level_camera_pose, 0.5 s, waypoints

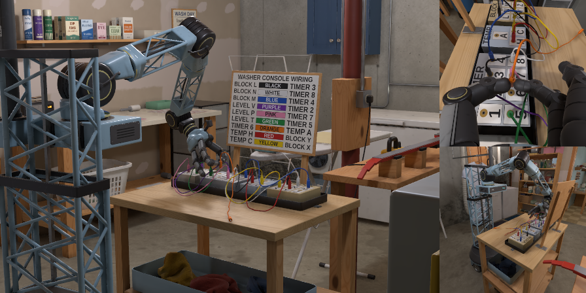R -6 492 2568, 61 61 -50, -64 1 -77, 4, tips 0 -15 158, 30 90 178, 0 11 162, -30 89 178. Base. Camera 607, 0 16 99, 100 1 0
R499623892561561450436501423004t500500500i500500500m500500500r500500500 B500500500

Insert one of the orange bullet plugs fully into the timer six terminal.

R497625893561562450436501423000t500512493i500504498m500479487r500504498
